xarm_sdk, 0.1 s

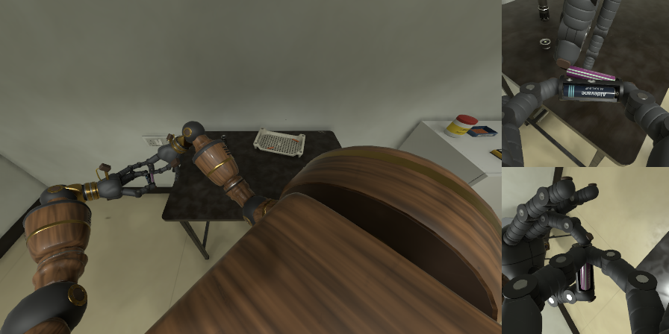R 681 -108 170, 40 68 -62, -10 -64 -76, 0, tips 0 -7 144, 23 90 139, 0 5 147, -23 92 137. L 671 -72 151, -16 -93 -34, -98 17 0, 49, tips 0 38 145, 23 -77 145, 0 -29 146, -23 -77 145. Camera 106 -56 671, 47 -48 -74, -71 -70 0
right.set_servo_cartesian([680.8, -108.5, 169.6, -129.2, -10.9, -21.6])
right.set_gripper_position(0)
right.move_thumb(0.0, -7.3, 144.3)
right.move_index(23.0, 90.3, 138.6)
right.move_middle(0.0, 4.7, 146.9)
right.move_ring(-23.0, 91.6, 137.4)
left.set_servo_cartesian([670.6, -72.2, 150.9, -179.8, -70.1, -100.2])
left.set_gripper_position(330)
left.move_thumb(0.0, 38.0, 144.8)
left.move_index(23.0, -77.5, 145.1)
left.move_middle(0.0, -28.7, 146.0)
left.move_ring(-23.0, -77.5, 145.1)

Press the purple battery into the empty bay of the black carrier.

right.set_servo_cartesian([678.2, -104.4, 169.0, -129.1, -10.4, -21.3])
right.set_gripper_position(4)
right.move_thumb(0.0, 6.2, 137.3)
right.move_index(23.0, 89.7, 138.4)
right.move_middle(0.0, -18.8, 132.9)
right.move_ring(-23.0, 90.1, 138.4)
left.set_servo_cartesian([673.5, -73.7, 152.2, -179.5, -70.1, -99.9])
left.set_gripper_position(228)
left.move_thumb(0.0, 8.6, 136.8)
left.move_index(23.0, -77.1, 145.3)
left.move_middle(0.0, 3.0, 134.1)
left.move_ring(-23.0, -77.1, 145.3)
